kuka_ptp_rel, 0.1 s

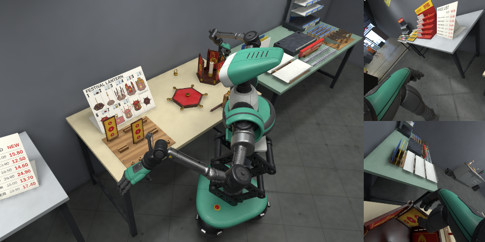R joints 52 117 -68 80 81 -93 124, 137 -762 181, -1 -2 -100, -91 -40 1, 21, tips 15 28 124, 24 65 125, 7 65 125, -10 40 66, -21 40 59. L joints 91 87 -57 91 72 -82 28, 494 553 331, 1 0 -100, -89 -45 -1, 96, tips 15 12 123, 21 -106 124, 4 -106 125, -13 -107 122, -28 -104 102. Torso joints 221. Base. Camera 253 1182 1323, 7 -72 -69, -99 -12 3

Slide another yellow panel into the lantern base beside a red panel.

R: PTP_REL {A1 -1.53, A2 -3.09, A3 4.61, A4 -3.49, A5 -2.58, A6 -1.32, A7 -3.37}
L: PTP_REL {A1 0.04, A2 -0.22, A3 0.01, A4 -0.04, A5 -0.17, A6 -0.14, A7 0.09}
